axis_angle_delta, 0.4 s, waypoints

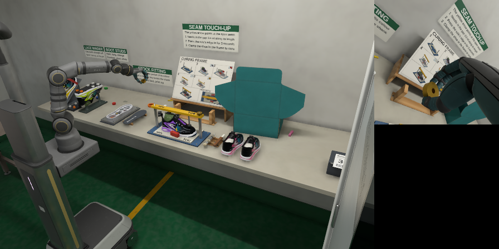R 534 -202 332, 36 -12 -93, 88 -30 37, 24, tips 13 19 104, 18 56 105, 4 55 105. Base. Camera -715 -1354 922, 72 49 -48, 53 -85 -7

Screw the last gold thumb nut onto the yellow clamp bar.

position: 0.0 0.0 0.0; rotation: -0.91 0.38 -0.14 0.1; gripper: 0.9; thumb: 0.2 1.4 -0.3; index: -0.1 -0.9 -0.3; middle: 0.0 -0.4 -0.1
base: -2.2 -6.2 -0.1
